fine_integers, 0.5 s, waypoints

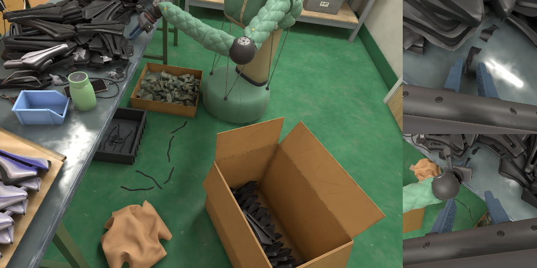R 599 -144 1038, 60 5 -80, 8 -100 0, 50. L 818 -104 761, 69 -24 -68, -33 -94 0, 25. Camera 1424 1138 1506, -47 -49 -73, -78 61 9
59886,-14359,103766,-29512,-1200,-9885,4965,81819,-10430,76074,27307,-4633,11835,2491

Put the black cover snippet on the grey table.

59854,-14345,103788,-29521,-1206,-9895,4965,77879,-8747,80337,27492,-4677,11525,5991
